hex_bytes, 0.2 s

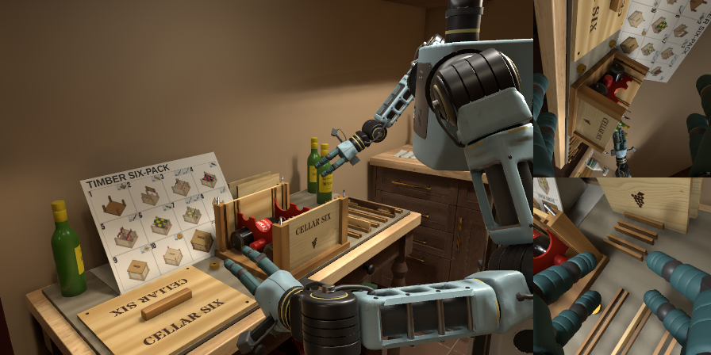R 179 346 1307, -82 57 -8, 13 31 94, 38, tips 18 -27 131, 19 27 131, -19 27 131, -19 -26 131. L -24 361 582, -41 32 86, -48 -87 9, 112, tips 19 66 131, 19 -66 131, -19 -66 131, -19 66 131. Base. Camera 533, -1 27 96, 100 3 0

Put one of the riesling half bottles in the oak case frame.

7FD99C69784DA2872AA95800800800800800800800800800800800800800800800800800800000800800800800800800800800800800800800800800800
